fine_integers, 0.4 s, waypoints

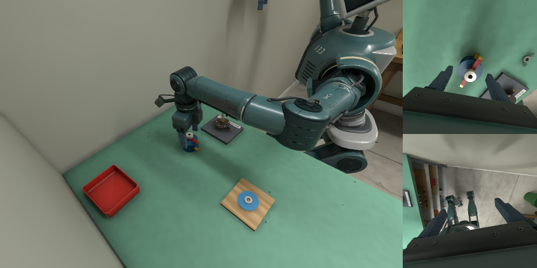R 373 -185 336, 0 0 -100, 0 -100 0, 110. L 461 435 60, 0 0 -100, -2 -100 0, 76. Base. Camera 231 841 521, 30 -65 -70, -92 -39 -3
37317,-18497,33585,-31415,-2,-14,11000,46132,43513,6002,-31378,360,-64,7623,0,0,0

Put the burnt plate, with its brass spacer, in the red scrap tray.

37323,-18505,33580,-31413,-2,-14,11000,44930,41585,12617,-31333,2370,-2204,7624,4,-14,-1
